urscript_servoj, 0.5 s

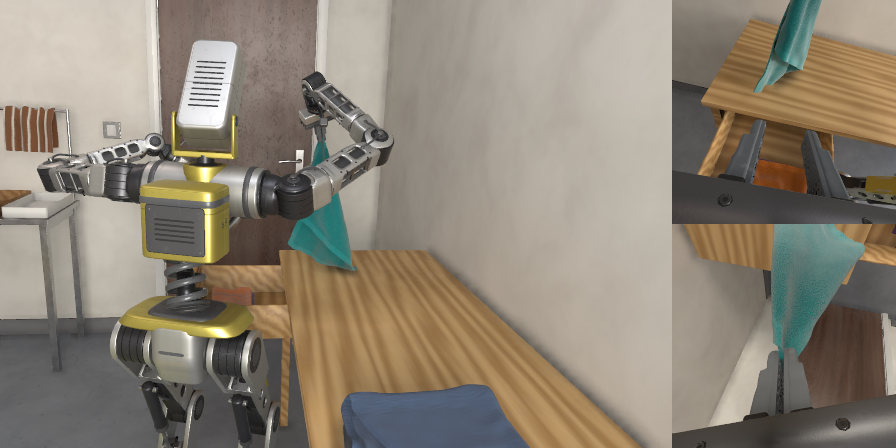R joints 115 37 -72 90 -101 99 12, 531 -185 1236, 63 -1 -78, -47 79 -39, 3. L joints 76 71 -61 117 119 -54 -31, 434 151 1082, 29 -80 -53, -94 -34 -1, 36. Torso joints 377. Base. Camera -1111 -507 1363, 96 15 -24, 17 -98 5
servoj([2.0091, 0.6537, -1.2599, 1.5659, -1.7685, 1.7360, 0.2116]) # right
rq_move(249) # right
servoj([1.3303, 1.2374, -1.0691, 2.0340, 2.0816, -0.9369, -0.5393]) # left
rq_move(171) # left
set_torso([0.377])
set_base([0.000, 0.000, 0.0000])

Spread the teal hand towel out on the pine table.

servoj([2.0712, 0.5388, -1.2191, 1.5173, -1.6833, 1.7504, 0.6447]) # right
rq_move(254) # right
servoj([1.2677, 1.2869, -1.0326, 2.0597, 2.1805, -0.8444, -0.6261]) # left
set_torso([0.375])
set_base([0.000, 0.000, 0.0004])
